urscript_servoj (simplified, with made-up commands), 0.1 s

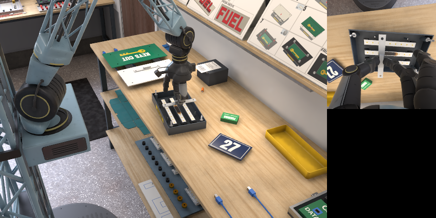R joints 22 24 33 124 -21 37 -60, 576 54 100, 0 1 -100, 9 100 1, 6, tips 0 -17 175, 30 94 176, 0 13 177, -30 94 177. Torso joints 487. Camera 98 -1019 869, 29 77 -57, 93 -37 -2
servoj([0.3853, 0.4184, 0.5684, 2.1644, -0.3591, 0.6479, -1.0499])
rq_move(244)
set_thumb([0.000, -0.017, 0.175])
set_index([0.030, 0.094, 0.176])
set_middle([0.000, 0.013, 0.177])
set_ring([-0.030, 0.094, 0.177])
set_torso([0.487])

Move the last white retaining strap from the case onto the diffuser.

servoj([0.3031, 0.4369, 0.5903, 2.1420, -0.3819, 0.6620, -0.9538])
rq_move(255)
set_thumb([0.000, -0.007, 0.171])
set_middle([0.000, -0.002, 0.170])
